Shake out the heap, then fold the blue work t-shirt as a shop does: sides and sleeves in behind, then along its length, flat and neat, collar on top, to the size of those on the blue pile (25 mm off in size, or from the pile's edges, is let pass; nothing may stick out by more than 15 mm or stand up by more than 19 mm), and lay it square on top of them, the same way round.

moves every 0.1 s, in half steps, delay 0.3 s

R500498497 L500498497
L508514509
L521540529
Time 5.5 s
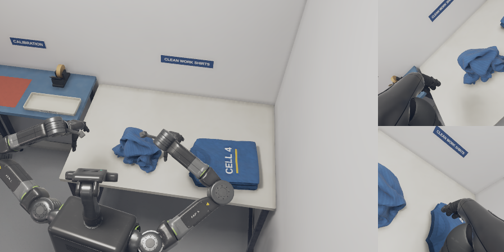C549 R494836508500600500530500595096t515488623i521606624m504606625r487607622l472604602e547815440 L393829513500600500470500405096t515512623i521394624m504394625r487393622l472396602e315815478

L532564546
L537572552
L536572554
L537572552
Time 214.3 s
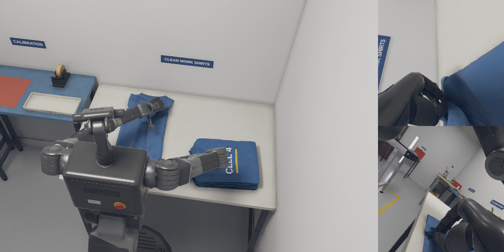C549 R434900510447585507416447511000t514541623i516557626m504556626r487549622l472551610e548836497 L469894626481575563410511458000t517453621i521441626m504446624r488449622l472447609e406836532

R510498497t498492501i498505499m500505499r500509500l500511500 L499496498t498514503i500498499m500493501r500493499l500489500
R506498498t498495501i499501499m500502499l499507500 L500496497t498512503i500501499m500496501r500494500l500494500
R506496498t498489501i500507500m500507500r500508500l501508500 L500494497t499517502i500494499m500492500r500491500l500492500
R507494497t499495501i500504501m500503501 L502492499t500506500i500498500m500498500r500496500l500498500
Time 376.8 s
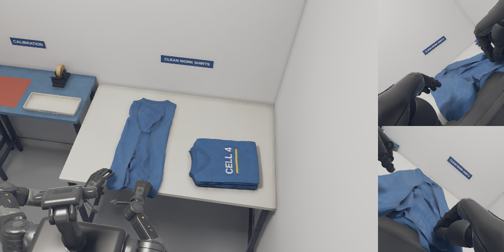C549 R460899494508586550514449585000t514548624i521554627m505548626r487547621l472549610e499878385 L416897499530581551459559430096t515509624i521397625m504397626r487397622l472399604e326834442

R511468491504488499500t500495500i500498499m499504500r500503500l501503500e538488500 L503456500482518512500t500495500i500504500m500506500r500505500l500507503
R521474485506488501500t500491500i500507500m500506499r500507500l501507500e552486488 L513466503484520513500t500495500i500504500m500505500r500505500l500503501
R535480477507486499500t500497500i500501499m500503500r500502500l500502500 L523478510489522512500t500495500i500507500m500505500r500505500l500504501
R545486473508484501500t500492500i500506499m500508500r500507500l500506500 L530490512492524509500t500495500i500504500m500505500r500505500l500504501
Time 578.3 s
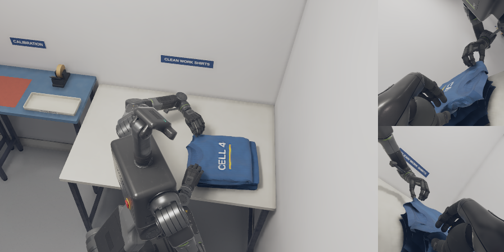C549 R523882508526570567524428565021t514528625i521564625m504564625r488565621l472566609e532873385 L527882569536569437466572560017t515470625i521438625m504437625r488438621l472436609e447841574

R503494500t500499500i500501500m500501500r500501500l500502500 L503494497t500502500i500498500m500499500r500498500l500498500
R504494502t500494500i500506500m500506500r500506500l500507500 L503494497t500507500i500494500m500494500r500493500l500493500
R503494500t500498500i500502500m500502500r500502500l500502500 L504494499t500501500i500499500m500499500r500499500l500498500
R502496490497504503500t500495500i500505500m500505500r500505500l500505500 L503494507504496502500t500506500i500494500m500493500r500494500l500494500
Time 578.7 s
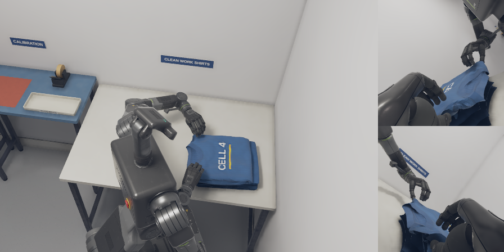C549 R523881508526570567524428565030t515525625i521569625m504569625r488570622l472571609e532872385 L527881569536569437466572560026t515474625i521433625m504432625r488432621l472430610e447841574

R500496477493506503500t500498500i500501500m500501500r500501500l500501500 L502494519508492504500t500501500i500498500m500499500r500499500l500499500
R500498469491510505500t500496500i500503500m500503500r500503500l500503500 L499496527509490505500t500505500i500495500m500495500r500495500l500495500
R499498467491510505500t500498500 L500496528509490505500t500502500i500499500m500499500r500499500l500499500
R500498469491510505500t500497500i500503500m500503500r500503500l500503500e495500491 L501496530508490507500t500504500i500496500m500496500r500496500l500496500
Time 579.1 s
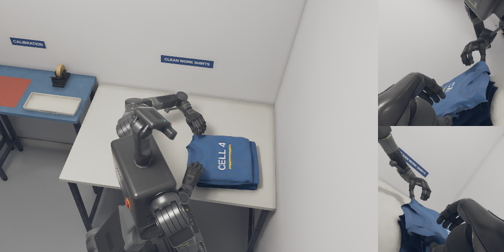C549 R523880508526570567525429565036t515521625i521573625m504573625r487573622l472575609e533872386 L528881569536570438465572560033t515477625i521429625m504429625r488429621l472426610e447841574

R503494472488512504500e497500497 L503494529509488508500t500502500i500499500m500499500r500499500l500499500
R511482481486514509500e499504518 L509484518512486511500t500503500i500498500m500498500r500497500l500498500
R519470495482518512500t500498500i500501500m500501500r500501500l500501500 L519470505517482515500i500499500m500498500
R525462503480520514500m500501500 L526460497519480518500i500498500l500498500
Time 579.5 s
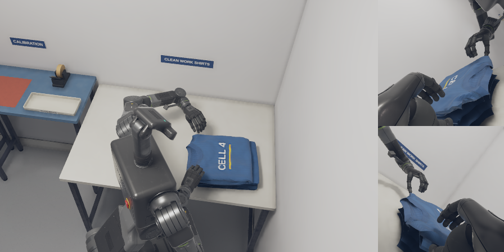C549 R523880501528575560532434568044t515518625i521576625m504576625r487577622l472579610e531872383 L527880576537575445458566562042t515482625i521424625m504424625r488424621l472422610e445838575

R525460503479520515500i500501500m500501500r500501500l500501500 L527458496519480518500t501501500i500498500r500499500
R527460501479520515500i500501500m500501500r500501500 L527458496518480519500r500499500
R527460501479520515500i500501500m500501500r500501500l500501500 L527460496518480519500t500501500i500499500m500499500r500499500l500499500
R528460503479520515500i500501500r500501500 L527460496518480519500t500501500
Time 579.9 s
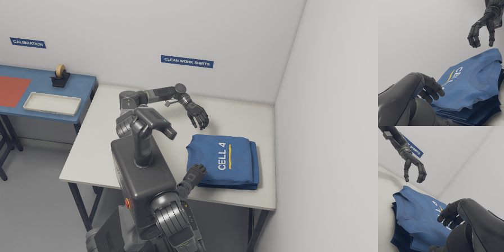C549 R527875500528584547545445571047t515516625i521577625m504577625r487578622l472580610e531874389 L531876578535584458444554563046t515484625i521423625m504422625r488422621l472420610e440832578

R525460503477520516500t500499500i500501500m500501500r500501500l500501500e500496592 L527460496519480518500t500502500i500499500m500499500r500499500
R525460503477520516500i500501500r500501500 L527460496519480518500
R525462503480518514500 L526462497517482517500
R518476501486512509500 L519474498512488511500
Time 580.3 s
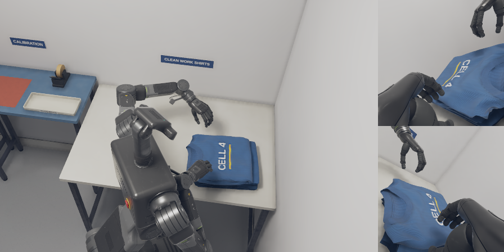C549 R531868500524592531559461571048t515516625i521578625m504578625r487579622l472581610e530875403 L535869578528592473430539560048t515485625i521422625m504421625r488421621l472419610e437824580

R509488498
R502496496498502501500
R500498497
hold
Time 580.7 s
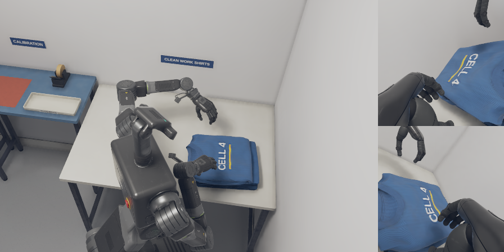C549 R535862500519597518568474568049t514515625i521579625m504579625r487580621l472581610e531874418 L539863578521596485421526556050t515486625i521421625m504421625r488421621l472419610e438819582

R515498503501506502500 L514496491498492501500
R543498509505518506500 L540496480497480505500
R568496514509526511500 L563494467496468508500t500499500
R579496515510530512500 L573494464498464510500
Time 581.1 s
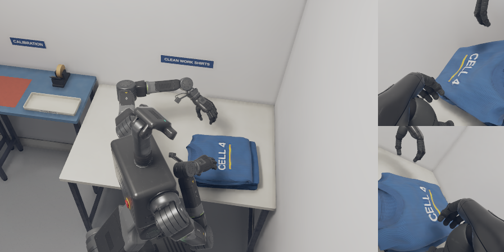C549 R535862500519597518569474568049t514515625i521579625m504579625r487580621l472581610e531873419 L539863578522596485421526556050t515486625i521421625m504421625r488421621l472419610e438819582

R578496514510532512500t501501500i500499500m500499500r500499500l500499500 L573494464498464510500i500501500m500501500r500501500
R577496515509532511500e509490524 L572494465496464508500
R575496516509532511500e523484522 L571494463496464508500t500499500l500501500
R577496515510532510500e539478520 L569492465496462508500
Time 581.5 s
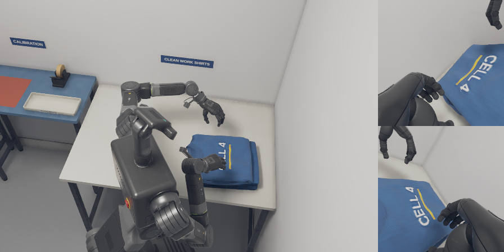C549 R545862502516597519579476556049t514515625i521579625m504579625r487580621l472581610e531873421 L549863573519597487412523541049t515485625i521421625m504421625r488421621l472419610e443821582

R577496515512532511500i500499500r500499500e545474518 L571492463496462508500i500501500e566510496
R577496515510532512500e547470516 L572492465496462508500
R575494514509530511500t500501500m500499500l500499500e536470522 L572492465496464508500t500499500m500501500r500501500
R575496514509532511500e538470521 L572494465496462508500
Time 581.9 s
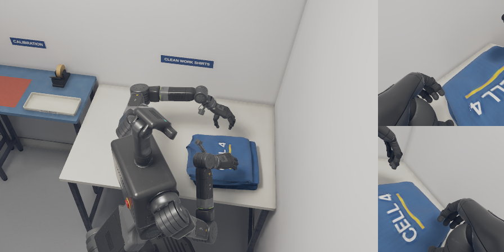C549 R561862506512597523592480534048t515515625i521578625m504578625r487579622l472581610e534870425 L564862566516598489403518516047t515485625i521422625m504422625r488421621l472420610e454824582

R574496515509532511500e535470521 L569494465496462508500i500501500l500501500
R574494515510532512500e544462519 L569492465498462507500
R568502511509524514500e538466513 L566502470496470511500
R559520503505514522500e527478504 L557522482495484519500
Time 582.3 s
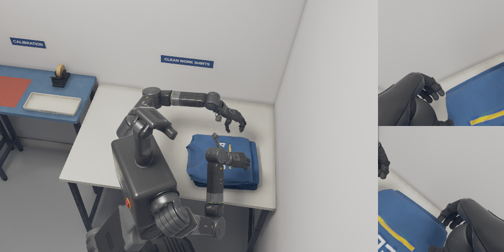C549 R576861509510596526598487513046t515516625i521577625m504577625r487578622l472580610e542865428 L577861560513599489401512491046t515484625i521423625m504423625r488422621l472420610e469827579

R553536498501504527500e519484498 L552536494493494526500
R549542497501500530500e525482493 L548542499494500528500
R549544497500500528500e534476488 L548542499494500528500
R549542497500500528500e538470487 L548544499493500529500
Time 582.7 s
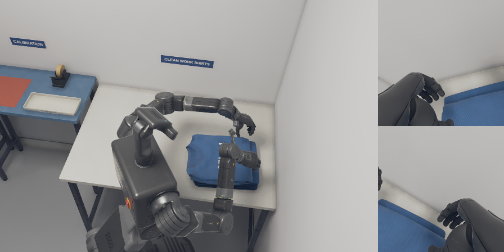C549 R588863512502596529600498499046t515516625i521577625m504577625r487578622l472580610e549859431 L589863555505599488403502475045t515484625i521423625m504423625r488422621l472420610e485829573

R539532497500500523500e529474492 L537532498495500522500
R520516496e516486495 L519516498
L502502499500500503500
R496496498502500499500
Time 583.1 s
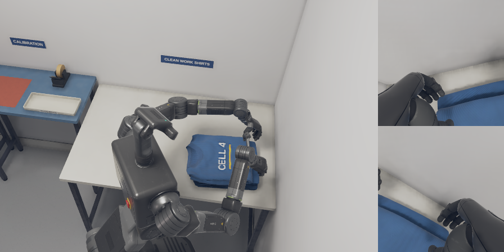C549 R597872512484594529598518499046t515516625i521577625m504577625r487578622l472580610e555855429 L598872556486598483405482475045t515484625i521423625m504423625r488422621l472420610e501826564

L497496500
hold
hold
hold
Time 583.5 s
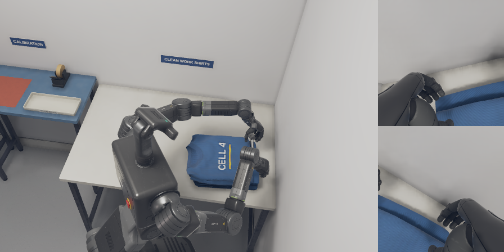C549 R598873512481593530598521499046t515516625i521577625m504577625r487578622l472580610e557853428 L599873555483597482405479476045t515484625i521423625m504423625r488422621l472420610e506825561

hold
L497496497
R496498498 L495496497
hold
R497498497
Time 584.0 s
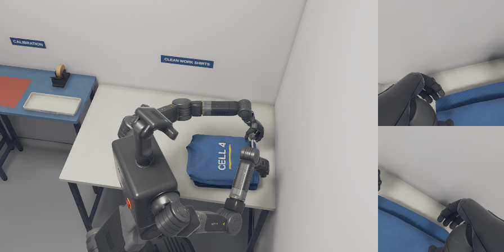C549 R599873511481593530598521499046t515516625i521577625m504577625r487578622l472580610e557853428 L600873555483597482405479476045t515484625i521423625m504423625r488422621l472420610e506825560

hold
hold
R500510500t500502500i500499500m500499500r500498500l500498500 L500508497t500498500i500501500m500501500r500502500l500502500
R501520502t500508499i500496500m500498500r500496500l500497500 L502520496t500493499i500504500m500502500r500503500l500503500
R501530502498500501500t500501500i500499500m500499500 L502530496t500498500i500501500m500501500r500503500
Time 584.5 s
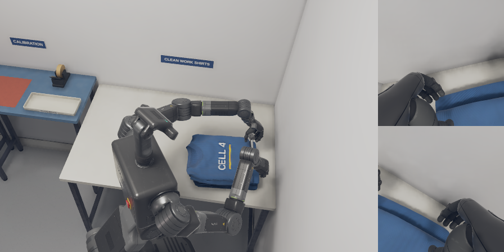C549 R598873511481593530598521499046t515516625i521577625m504577625r487578622l472580610e557853428 L599873555483597482405479476045t515484625i521423625m504423625r488422621l472420610e506826561

R501528502t500508499i500495500m500497500r500497500l500497500 L502530496502502499500t500491498i500505499m500503499r500503500l500503500
R501530502t499500500i500498500r500498500l500499500 L502528496t500499500i500502500m500502500l500500499
R501528502t500504500i500497500l500498500 L502528496t500496500i500502500r500502500l500502500
R500524500500500497500t501511498i500494499m500496499 L499524496502500499500t500491499i500505500m500503500l500501500
